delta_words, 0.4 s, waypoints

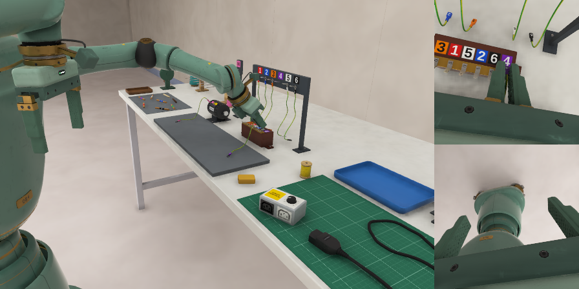R -279 200 536, 0 100 0, -10 0 -99, 110. L 145 346 1012, 56 77 30, 46 1 -89, 7. Base. Camera 416, 0 38 92, 100 0 0

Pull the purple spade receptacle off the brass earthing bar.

R right 0 L right 12 down 16 away 6 tipaway 0 close 6 B500500500
